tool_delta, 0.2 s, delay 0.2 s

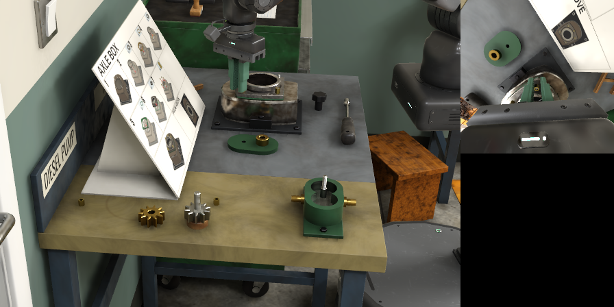R 31 658 1517, 1 100 0, -78 1 62, 13. Base. Camera 1608, 1 48 88, 100 -2 0

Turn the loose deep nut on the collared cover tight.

R489494501499500500500 B501500500
